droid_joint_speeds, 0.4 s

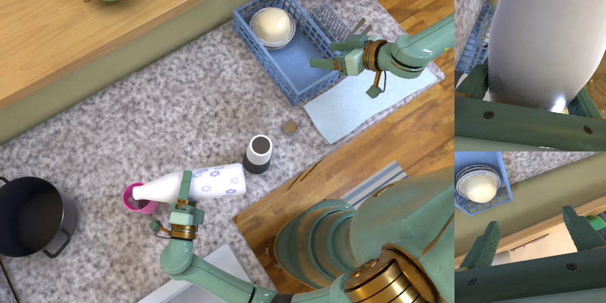R joints 108 31 -110 120 -155 69 -95, 501 -43 326, 70 29 -65, -18 95 24, 79. L joints -2 24 31 86 -91 84 -11, 439 400 205, 75 -65 5, 6 15 99, 79. Torso joints 503. Camera 224 428 1110, 24 -15 -96, -54 -84 0

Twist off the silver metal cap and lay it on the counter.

[0.00, 0.00, 0.00, 0.00, 0.00, 0.00, 0.00, 0.28, 0.00, 0.00, 0.01, 0.02, 0.00, -0.01, 0.09, 0.38, 0.000]
